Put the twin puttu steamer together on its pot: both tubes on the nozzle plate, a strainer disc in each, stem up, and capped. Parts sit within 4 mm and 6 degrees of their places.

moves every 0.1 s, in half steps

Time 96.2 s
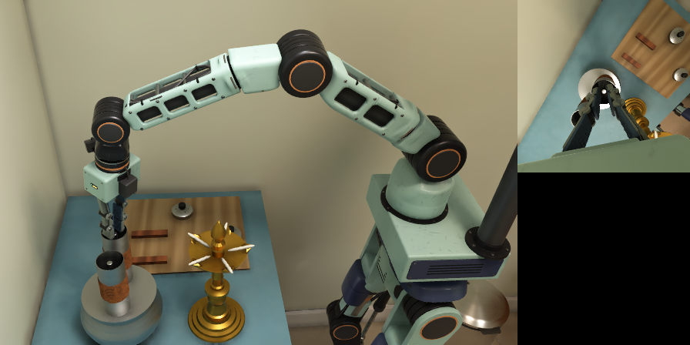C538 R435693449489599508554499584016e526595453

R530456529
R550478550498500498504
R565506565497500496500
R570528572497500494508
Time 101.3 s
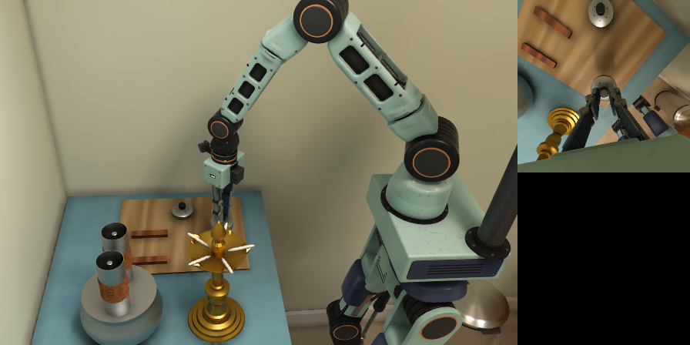C538 R490727501500600500554500584019e536584484

R462414448
R462414448
R462416448
R462416446
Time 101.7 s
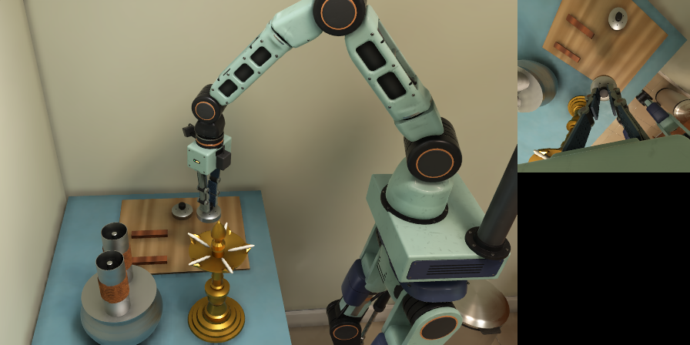C538 R482709490500600500554500584019e543576475

R459420443
R457424441
R454428437
R453432433
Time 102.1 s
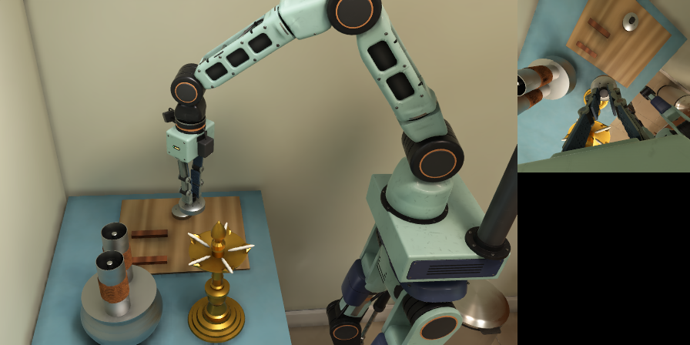C538 R473692477500600501555499584019e546573468

R448440430
R446448427
R443462423
R440470418
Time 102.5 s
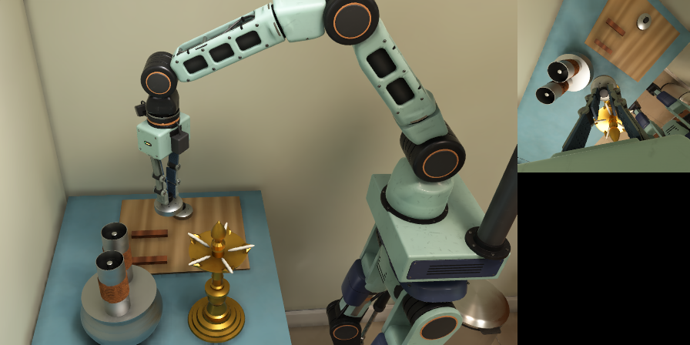C538 R463681463500600501555499584019e542576462

R437486414498500500500
R437498414
R437508414
R440512416
